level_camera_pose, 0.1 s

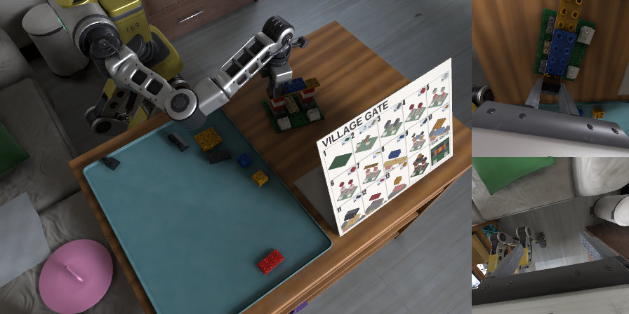R -896 848 1129, 0 100 0, -55 0 83, 110. L 76 847 722, 0 100 0, 32 0 -95, 31. Base. Camera 1735, -4 86 51, 100 4 0
R276712532500600500445500583110 L519712430500600500532500405031 B500500500

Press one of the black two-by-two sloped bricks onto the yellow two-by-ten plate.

L519709430501600500532500405021
